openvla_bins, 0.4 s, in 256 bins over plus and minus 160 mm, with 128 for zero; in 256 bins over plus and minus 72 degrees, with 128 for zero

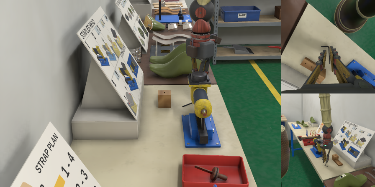R 205 -19 1335, 2 92 39, 61 30 -74, 12. Base. Camera 1355, -3 -92 -39

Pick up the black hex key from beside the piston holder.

129 142 131 128 126 127 24 128 128 128
